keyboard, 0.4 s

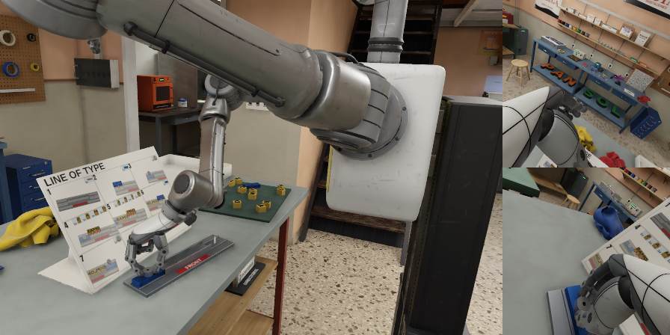R -235 501 799, 0 100 0, -98 0 -18, 18, tips 16 33 133, 26 67 135, 6 66 134, -11 43 68. L -271 -46 823, -18 57 80, 95 -11 29, 104, tips 9 10 133, 25 -112 135, 6 -113 135, -11 -113 131. Base. Camera 542, 1 27 96, 100 -4 0

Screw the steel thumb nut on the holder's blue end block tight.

R> r1 e11 x16 thumb 0 -1 0 index -1 -1 0 ring 0 0 -4
